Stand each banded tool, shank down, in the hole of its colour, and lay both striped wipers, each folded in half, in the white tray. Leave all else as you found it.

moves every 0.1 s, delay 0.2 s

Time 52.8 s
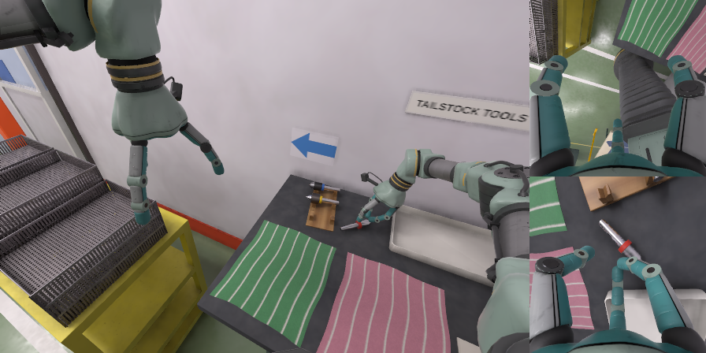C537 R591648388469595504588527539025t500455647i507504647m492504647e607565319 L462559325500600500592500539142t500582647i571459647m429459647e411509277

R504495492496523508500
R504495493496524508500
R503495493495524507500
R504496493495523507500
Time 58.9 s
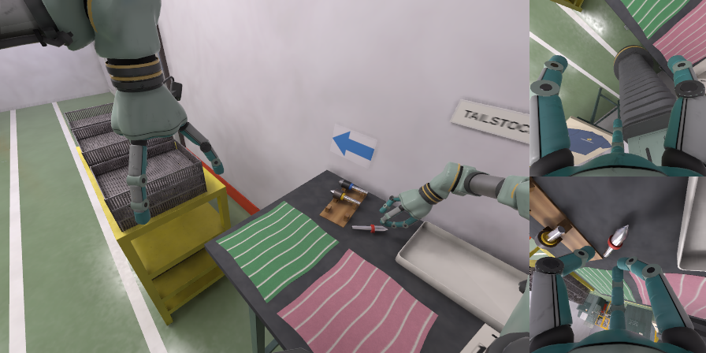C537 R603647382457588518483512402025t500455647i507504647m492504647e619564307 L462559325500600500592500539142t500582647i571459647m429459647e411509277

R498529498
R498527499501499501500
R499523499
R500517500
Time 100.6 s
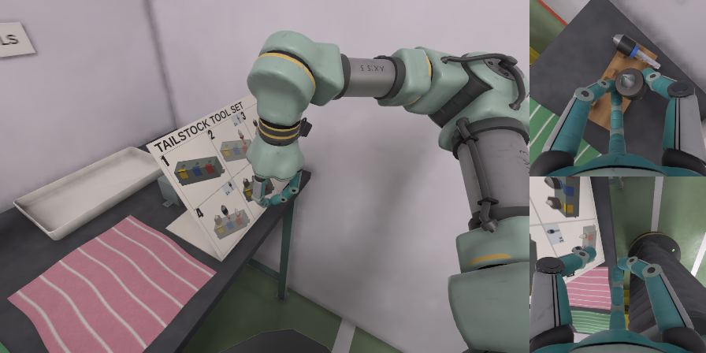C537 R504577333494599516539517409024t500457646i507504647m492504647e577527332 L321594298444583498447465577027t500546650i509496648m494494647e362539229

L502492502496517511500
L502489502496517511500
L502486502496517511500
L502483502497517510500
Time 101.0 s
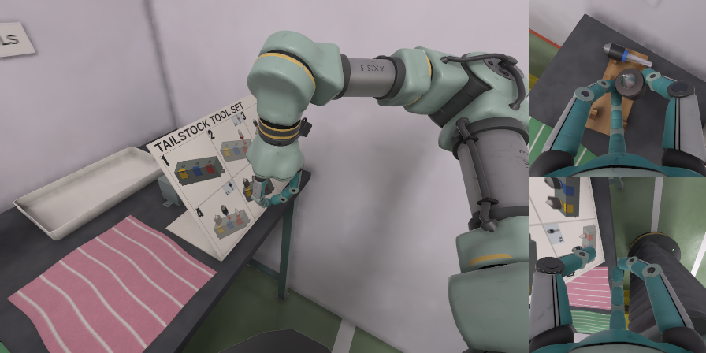C537 R504577333494599516539517409024t500457646i507504647m492504647e577527332 L320593299434575507467463587027t500546650i509496648m494494647e361540225

L502481503497518509500
L505482504496518508500
L507483506495518507500e500495491
L511485509494518505500e501493496
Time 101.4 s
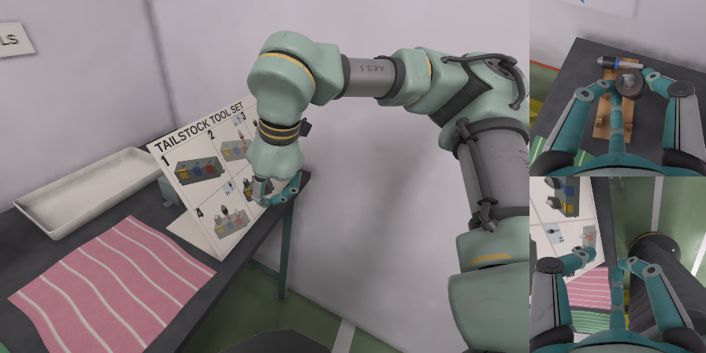C537 R504577333494599516539517409024t500457646i507504647m492504647e577527332 L320588301429568518490465593027t500546650i509496648m494494647e361539220

L513487511493518504500
L516489512492518502500
L516490513492518502500
L517490513492518501500
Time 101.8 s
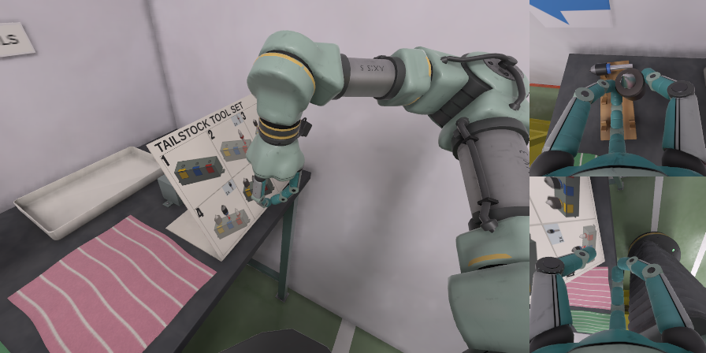C537 R504577333494599516539517409024t500457646i507504647m492504647e577527332 L323585304429565527511472595027t500546650i509496648m494494647e361537218

L517490513491518502500
L517490514491519502500
L517490514492519502500
L518491513493519501500
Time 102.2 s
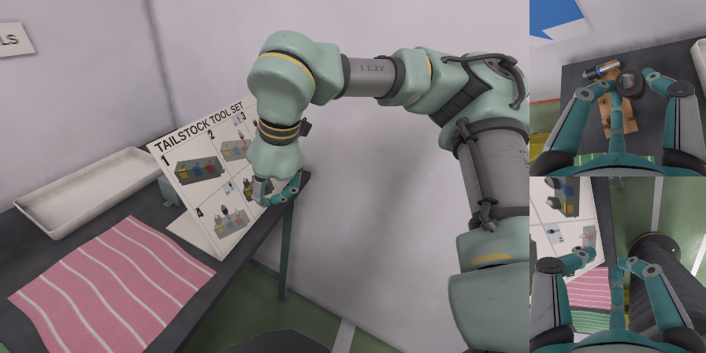C537 R504576333494599516539517409024t500457646i507504647m492504647e577527332 L328583309435567534531483593027t500546650i509496648m494495647e361536218

L520491513493519501500
L522492512494519502500
L525493512496519502500
L527495510498520502500
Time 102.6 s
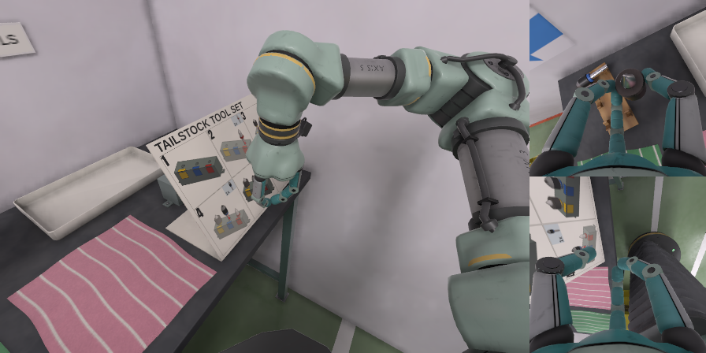C537 R504576333494599516539517409024t500457646i507504647m492504647e577527332 L334581314442570542551492585027t500547650i509496648m494495647e361534219

L529495509500520502500
L530496508502520502500
L531496508503520502500
L531497507503520501500
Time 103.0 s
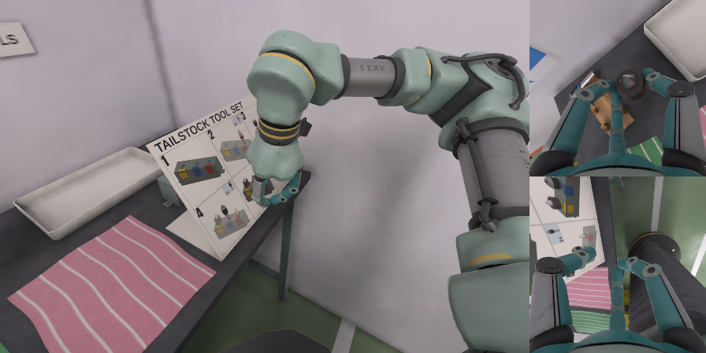C537 R504577333494599516539517409024t500457646i507504647m492504647e577527332 L342580318450570552569496572027t500547650i509496648m494495647e361534217

L531497507503520501500
L531497508503520501500e499503495
L532497509503520502500
L533496510503520501500
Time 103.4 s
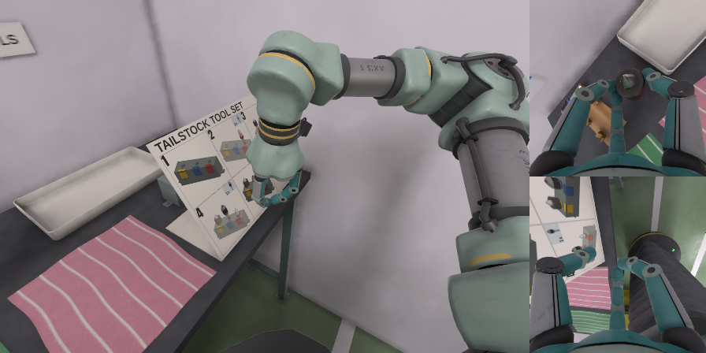C537 R504576333494599516539517409024t500457646i507504647m492504647e577527332 L352580321462567564584495554027t500547650i509496648m494495647e360537214

L533496510503520501500
L534495513503521501500
L536495515503521501500
L537494519503521500500
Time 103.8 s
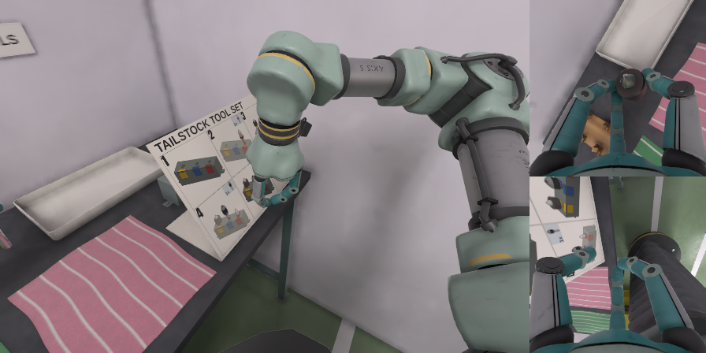C537 R504577333494599516539517409024t500457646i507504647m492504647e577527332 L363580325477565573594496534027t500547650i509496648m494495647e360538213

L538493521503520500500
L539493523503520500500e504494524
L540492524502520500500
L540492524502520500500
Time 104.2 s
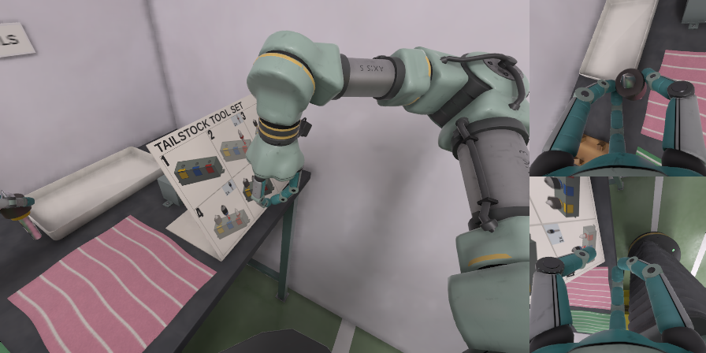C537 R504577334494599516539517409024t500457646i507504647m492504647e577527332 L375579332494562578599496510027t500547650i509496648m494495647e360538216

L540492524502521499500
L540492526502520499500
L540492528502519499500
R501499499 L540490532502518500500
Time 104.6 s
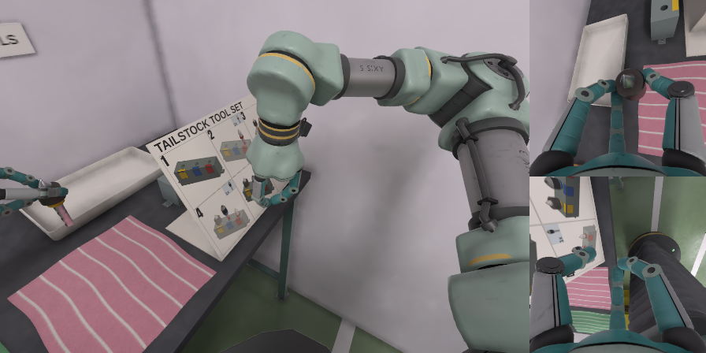C537 R504577333494599516539517409024t500457646i507504647m492504647e577527332 L389577340513561578599496487027t500547650i509496648m494495647e362536224

L539489534502517500500
L538488536502515499500
L535489534501513499500
L525491524501509499500
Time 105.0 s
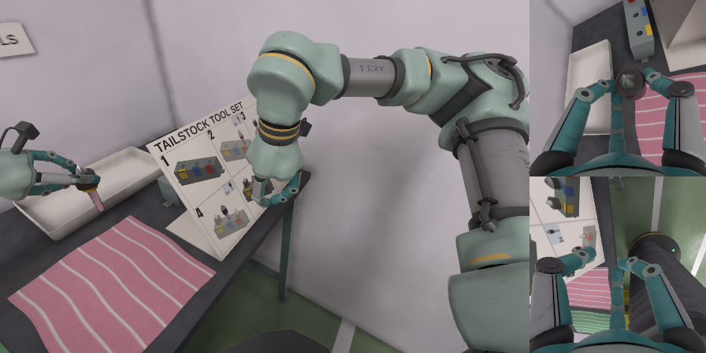C537 R504577333494599516539517409024t500457646i507504647m492504647e577527332 L402575351529560575594496467027t500547650i509496648m494495647e365536237

hold
hold
hold
L501497498
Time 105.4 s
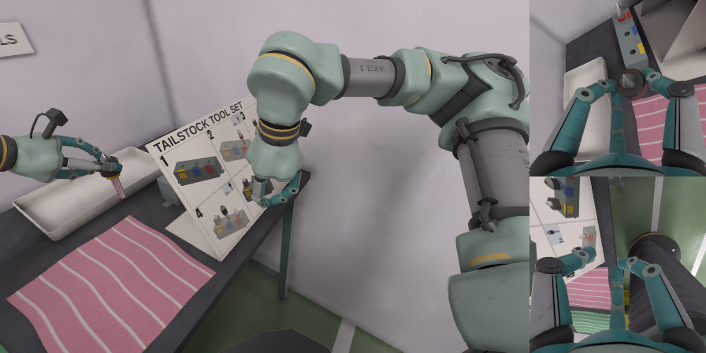C537 R504577333494599516539517409024t500457646i507504647m492504647e577527332 L409573358536559572591496458027t500547650i509496648m494495647e369537247

hold
L507496506500502500500
L517493518500505500500
L526492529500508499500
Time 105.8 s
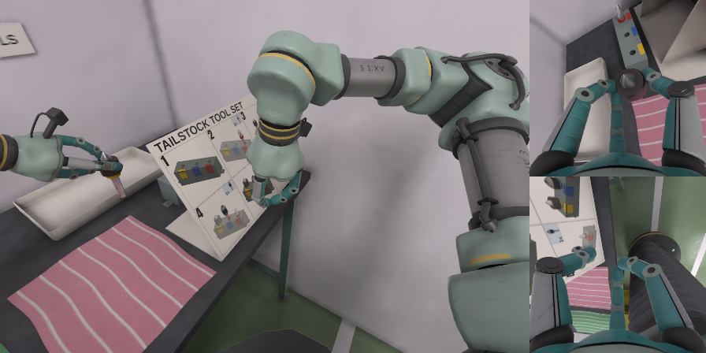C537 R504577333494599516539517409024t500457646i507504647m492504647e577527332 L410572359536559572590496458027t500547650i509496648m494495647e369537248

L530493535500509499500
L530495535501508499500
L528497534501507500500
L526499532501506500500
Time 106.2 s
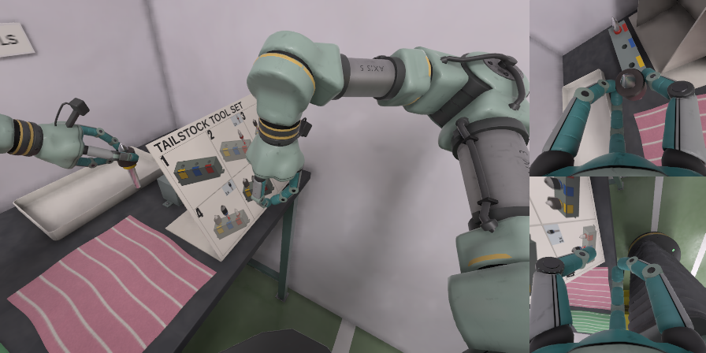C537 R504577333494599516539517409024t500457646i507504647m492504647e577527332 L417571368543559569587495450027t500547650i509496648m494495647e374538257

L524500531500505500500
L522501529
L519502525500502500500
L515502520
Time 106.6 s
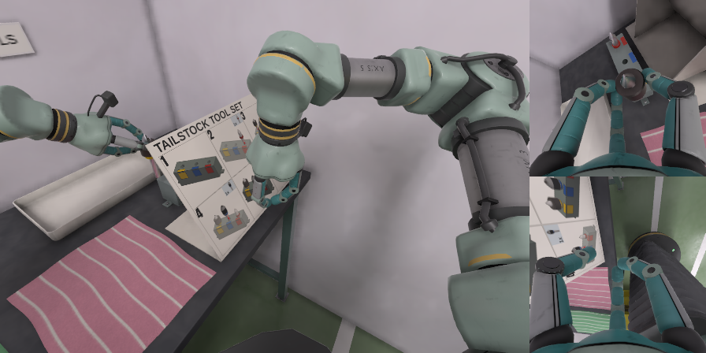C537 R504577333494599516539517409024t500457646i507504647m492504647e577527332 L426572379547559566583496444027t500547650i509496648m494495647e383541269

L511502514
L507501508
L504499503
hold
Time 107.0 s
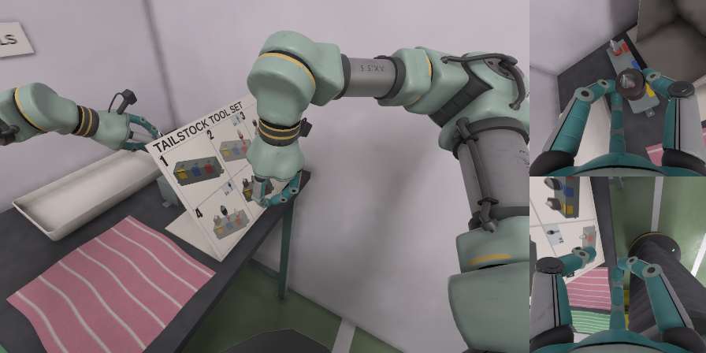C537 R504577333494599516539517409024t500457646i507504647m492504647e577527332 L431573386548559565582496443027t500547650i509496648m494495647e391543277

hold
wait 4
L498497497
hold
hold
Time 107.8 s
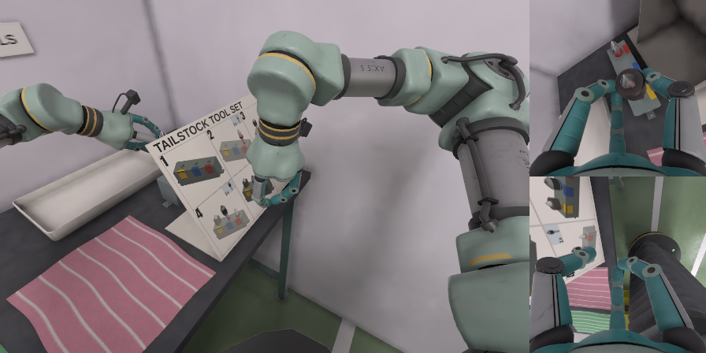C537 R504577333494599516539517409024t500457646i507504647m492504647e577527332 L431574387548559565582496443027t500547650i509496648m494495647e393543278

hold
hold
L501498497500501499500
L501499498
L501502499
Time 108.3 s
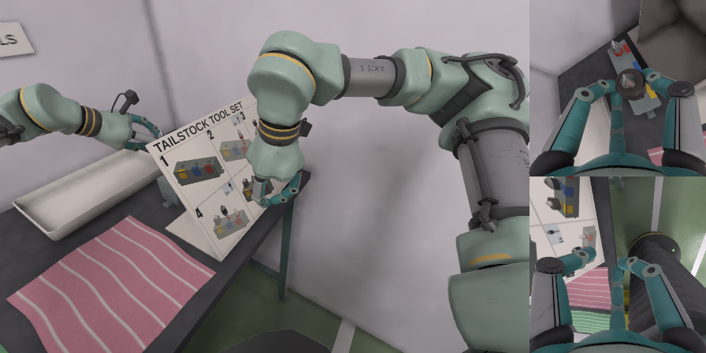C537 R504577333494599516539517409024t500457646i507504647m492504647e577527332 L431574387548558565582496443027t500547650i509496648m494495647e392543278

L501505500499500498500
L501506500
L501504499
L501501498
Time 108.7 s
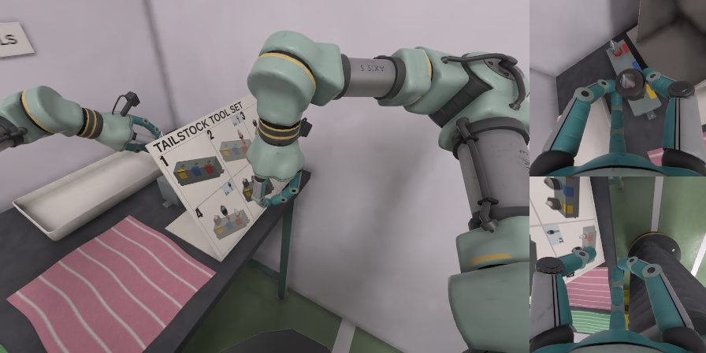C537 R504577333494599516539517409024t500457646i507504647m492504647e577527332 L431575388549558565582495442027t500547650i509496648m494495647e393545279

hold
hold
hold
hold
L501498498
